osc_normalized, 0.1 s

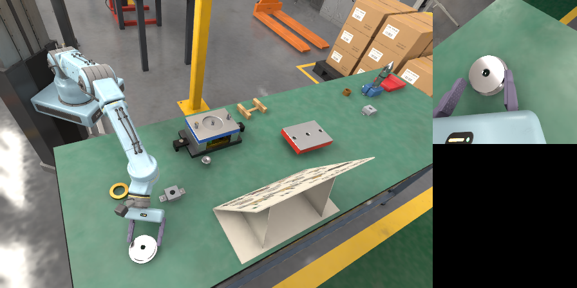R 644 -564 29, 16 -83 -54, -98 -19 0, 72. Camera 855 -786 765, -8 66 -74, 96 26 13

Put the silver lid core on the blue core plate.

[0.002, -0.014, -0.006, 0.000, 0.000, 0.000, -1.00]
